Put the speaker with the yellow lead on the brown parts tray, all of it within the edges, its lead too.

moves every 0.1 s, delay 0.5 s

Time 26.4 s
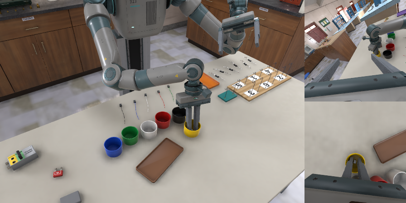C540 R546670398507597476404500472018e464629439 L590599444481537409416542534128e623642550

hold
hold
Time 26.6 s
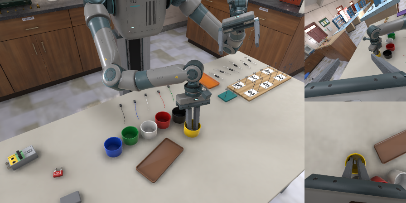C540 R546671398507597476404500472018e463630440 L590599444481537409416542534128e623642550

hold
hold
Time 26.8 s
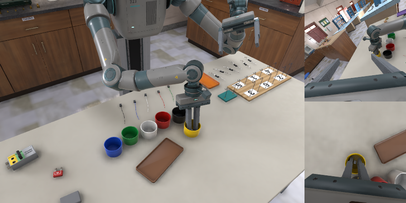C540 R546671398507597476404500472018e463630440 L590599444481537409416542534128e623642550

R499497500
R499493500
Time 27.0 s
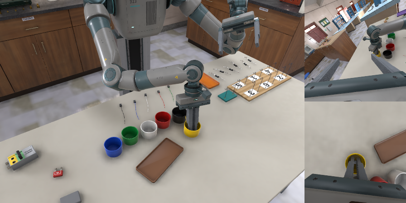C540 R546671398507597476404500472010e463630440 L590599444481537409416542534128e623642550

R499485500
R499477501
R499466501499499499500
R498458500499498499500
R495451497497495499500e493468482
